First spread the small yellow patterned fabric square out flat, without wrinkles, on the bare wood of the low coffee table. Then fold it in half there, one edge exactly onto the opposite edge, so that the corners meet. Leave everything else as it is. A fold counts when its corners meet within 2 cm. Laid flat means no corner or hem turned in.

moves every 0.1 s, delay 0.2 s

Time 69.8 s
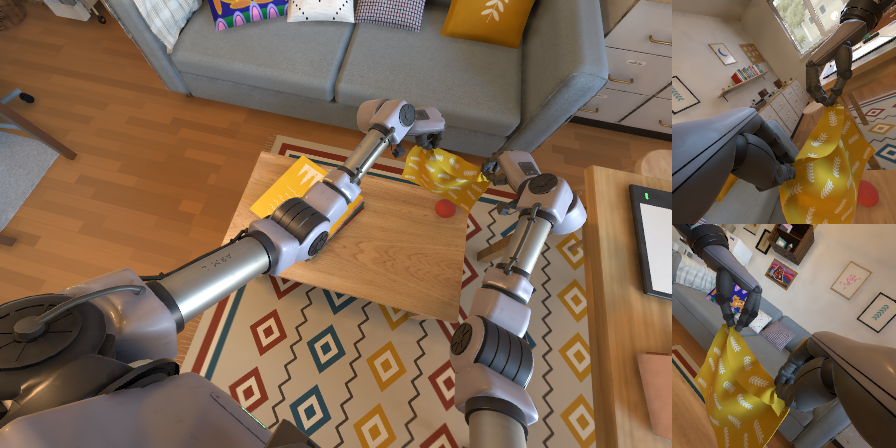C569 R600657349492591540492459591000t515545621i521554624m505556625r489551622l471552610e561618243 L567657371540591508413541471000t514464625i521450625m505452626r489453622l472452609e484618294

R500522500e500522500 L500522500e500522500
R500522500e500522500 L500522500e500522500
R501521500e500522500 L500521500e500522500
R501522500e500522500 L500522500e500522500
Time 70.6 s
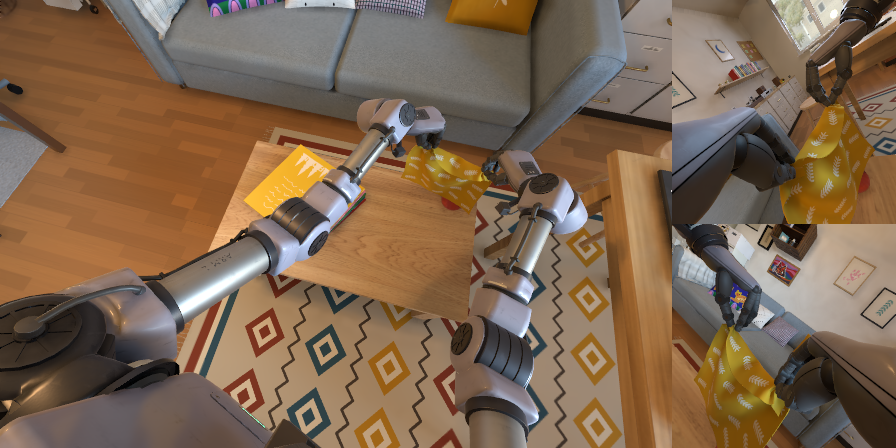C569 R600656349492591540493459591000t515545621i521554624m505556625r489551622l471552610e561618243 L567657371540591508413540471000t514464625i521450625m505452626r489453622l472452609e484618294

R500516500e499522500 L500517500e500522500
R500514500e499520500 L500514500e500520500
R500511500e500514500 L500511500e500514500
R500507500e500507500 L500506500e500507500
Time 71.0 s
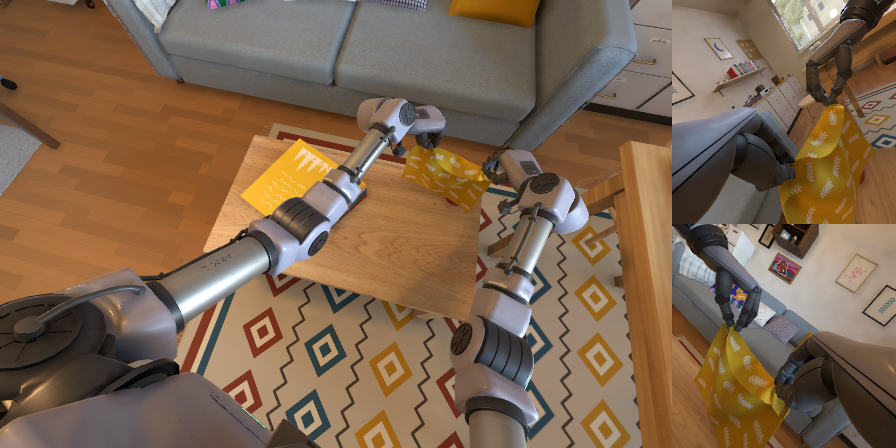C569 R600655349492591540493459591000t515545621i521554624m505556625r489551622l471552610e561618243 L567656371540591508413541471000t514464625i521450625m505452626r489453622l472452609e484618294

L500503500
R500502500
hold
hold
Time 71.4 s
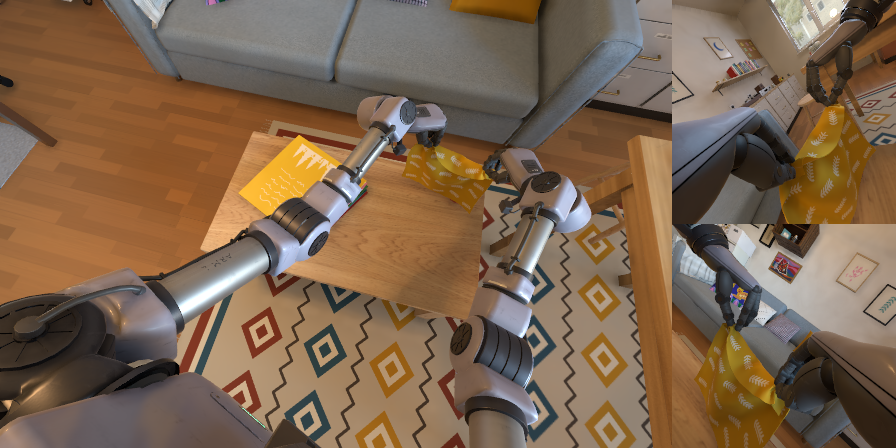C569 R600655349492591540493459591000t515545621i521554624m505556625r489551622l471552610e561618243 L567655371540591508413541471000t514464625i521450625m505452626r489453622l472452609e484618294

L500501500
hold
hold
hold
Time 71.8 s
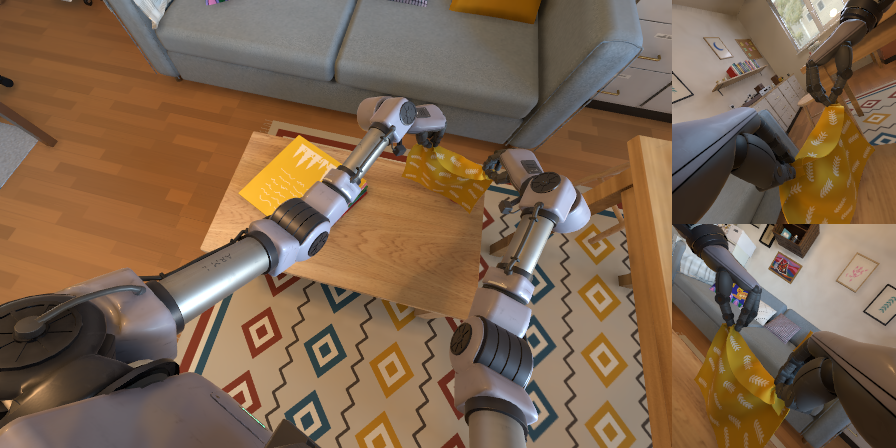C569 R600655349492591540493459591000t515545621i521554624m505556625r489551622l471552610e561618243 L567655371540591508413541471000t514464625i521450625m505452626r489453622l472452609e484618294

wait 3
R499513500500501500500 L499513499500499500500
R498527498 L498526498
R495538493498499500500 L495538493499501501500
R492541488497497500500 L492541488499503503500
R489541483496494500500 L488542482499506505500
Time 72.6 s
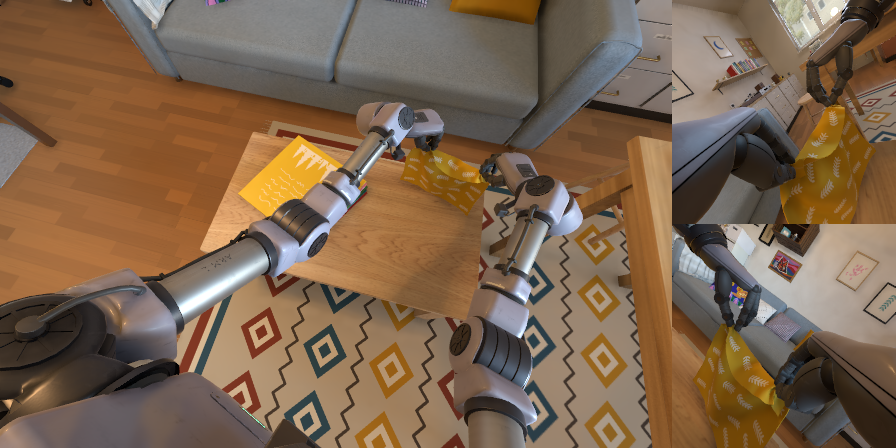C569 R599660349492591540493459591000t515545621i521554624m505556625r489551622l471552610e560619242 L566660371540591508413540471000t514464625i521450625m505452626r489453622l472452609e484619293

R485539478495492499500 L485539478499508505500
R482536473494490499500 L482536473499511506500
R479532471493488499500 L481532470499513506500
R479530469493486498500 L479530469499514507500
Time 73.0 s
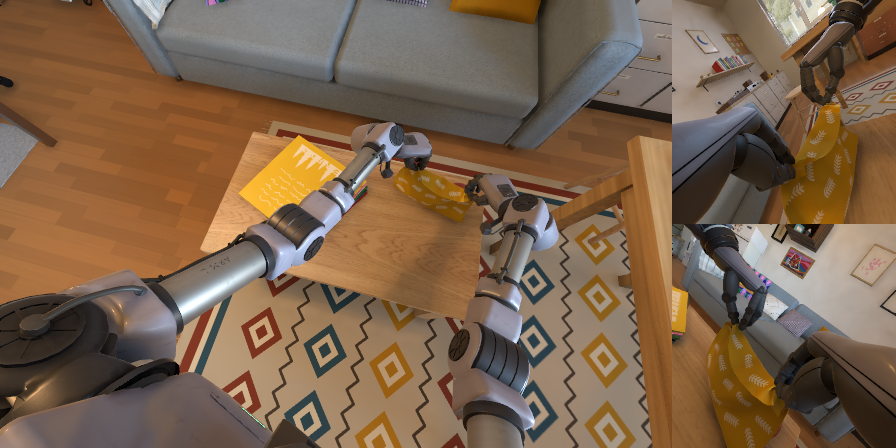C569 R595677342490593534486465592000t515545621i521554624m505556625r489551622l471552610e560622239 L562677364535594504409535477000t514464625i521450625m505452626r489453622l472452609e481622292

R479528469493486498500 L479528468499513507500
R477527468493486497500 L479527467500514508500
R476525468493486497500 L479526466500514508500
R475525467492486496500 L478525465501514509500
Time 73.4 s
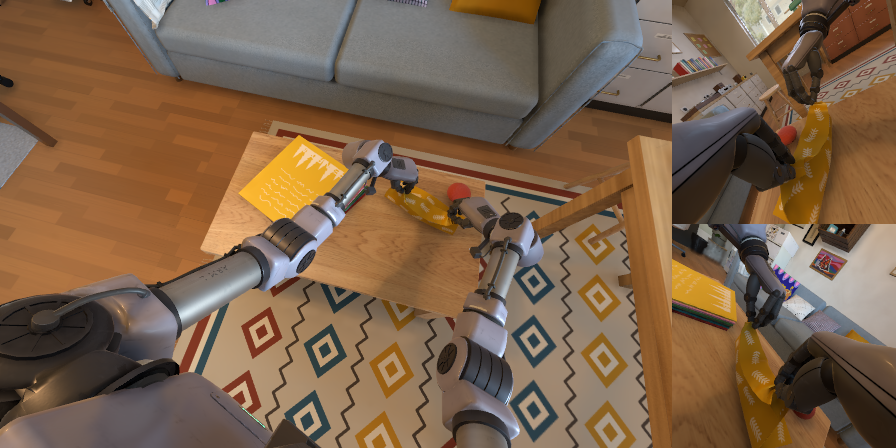C569 R586690329487597523468474591000t515545621i521554624m505556625r489551622l471552610e557629234 L553690351526596497404526494000t514464625i521450625m505452626r489453622l472452609e477629287

R478522468492487496500 L479522467501513508500
R481518472493489496500 L482518472501511507500
R485514478495491497500 L485514477501509506500
R490508488497495498500 L492507487501505504500
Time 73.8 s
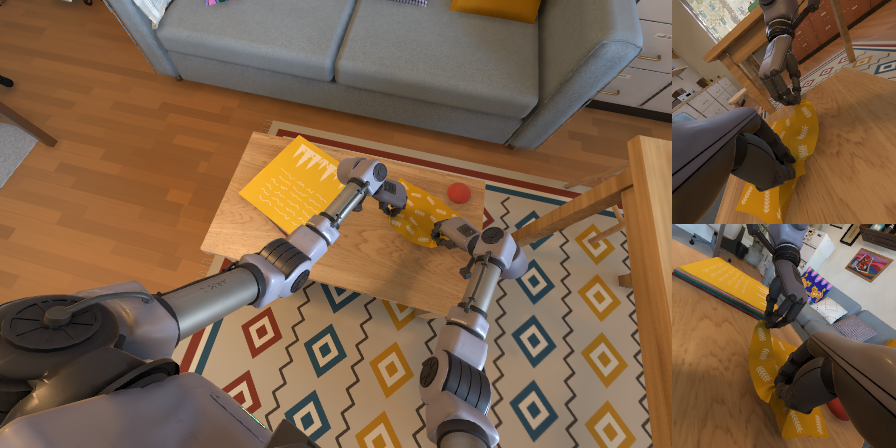C569 R577700315490599511450486585000t515545621i521554624m505556625r489551622l471552610e551635228 L544700336514599495402515513000t514464625i521450625m505452626r489453622l472452609e474635279

L498502496
hold
hold
hold
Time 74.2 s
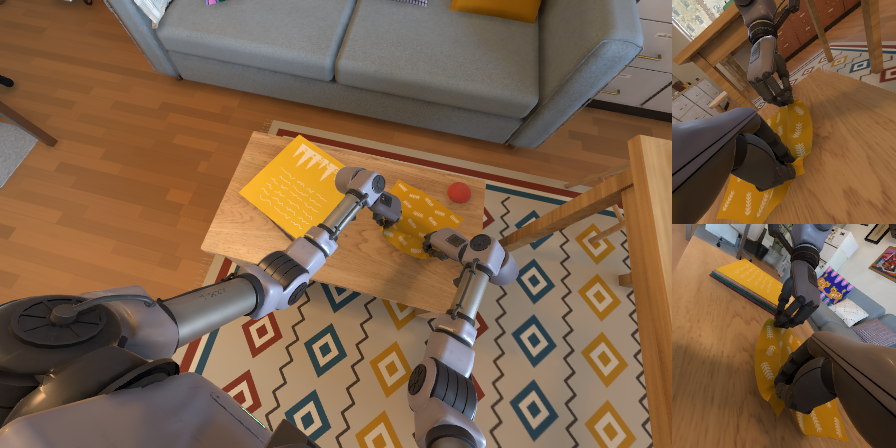C569 R572704308492600505442491581000t515545621i521554624m505556625r489551622l471552610e547638226 L540704330508600495403509522000t514464625i521450625m505452626r489453622l472452609e473638274

hold
R500500499
L500500500
hold
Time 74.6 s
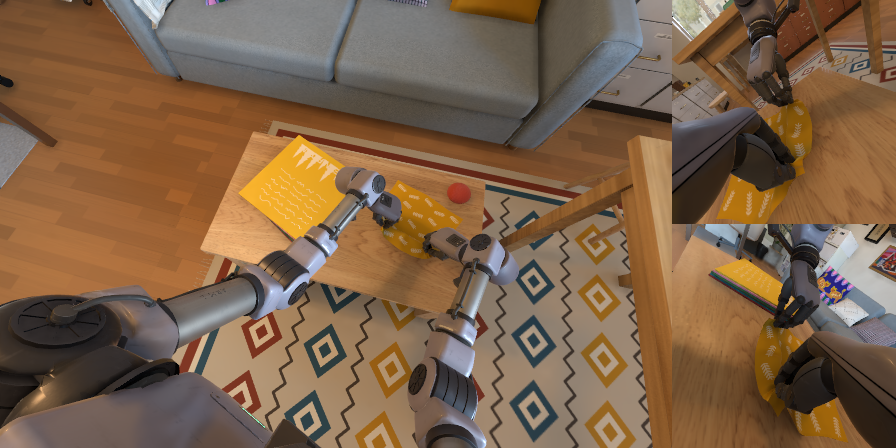C569 R572704308492600505442492581000t515545621i521554624m505556625r489551622l471552610e547638226 L540704330508600495403509522000t514464625i521450625m505452626r489453622l472452609e473638274

R500501500
hold
hold
hold
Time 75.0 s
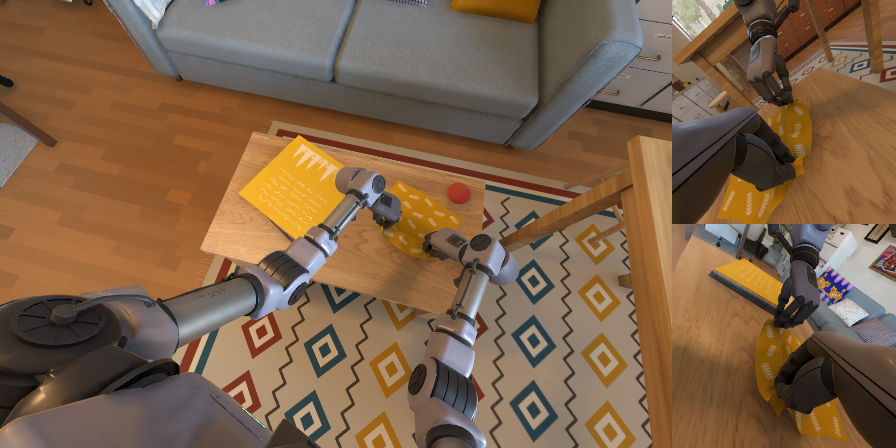C569 R573704308492600505442492581000t515545621i521554624m505556625r489551622l471552610e547638226 L540704330508600495403509521000t514464625i521450625m505452626r489453622l472452609e473638274

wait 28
R496505493499499499500 L495505493500501501500
R492510486 L491511487500501502500
R489518486498499499500 L492519485500501503500
R489522492497499498500 L496522488501501504500
R493519501497499498500 L503519495501501503500
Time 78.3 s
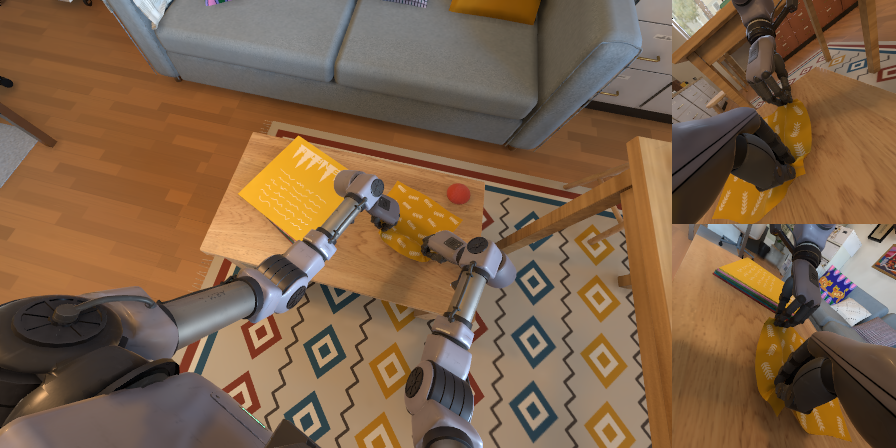C569 R571706306493600504442493581000t515545621i521554624m505556625r489551622l471552610e545640223 L538706328506600495403507522000t514464625i521450625m505452626r489453622l472452609e472640272

R496514507498500498500 L507513500501500502500
R498509507 L507509500501500502500
R498507504499500499500 L505507498
R499504501 L503505497
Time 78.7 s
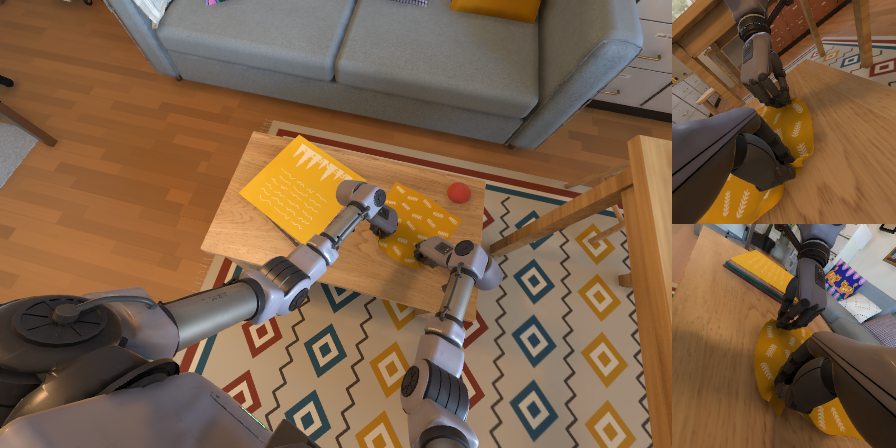C569 R568714304495600500441497581000t515545621i521554624m505556625r489551622l471552610e544639225 L538714325502600496403503523000t514464625i521450625m505452626r489453622l472452609e474639272

R499502500 L501502499
hold
hold
hold
